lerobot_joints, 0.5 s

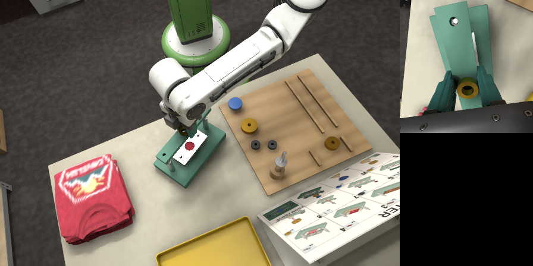R joints -26 70 98 95 -69 -84 -19, 734 -200 950, 0 0 -100, 80 60 1, 36. Torso joints 550. Base. Camera 1125 -199 1660, -46 4 -89, 28 95 -10
{"j1.pos": -25.9, "j2.pos": 70.1, "j3.pos": 98.0, "j4.pos": 95.3, "j5.pos": -69.0, "j6.pos": -84.5, "j7.pos": -18.6, "grip.pos": 38, "t1.pos": 550.2, "forward.pos": 0.0, "left.pos": 0.0, "turn_left.pos": 0.0}

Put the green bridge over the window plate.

{"j1.pos": -26.3, "j2.pos": 69.5, "j3.pos": 98.2, "j4.pos": 94.9, "j5.pos": -68.8, "j6.pos": -83.9, "j7.pos": -18.0, "grip.pos": 27, "t1.pos": 550.2, "forward.pos": 0.1, "left.pos": 0.1, "turn_left.pos": 0.0}
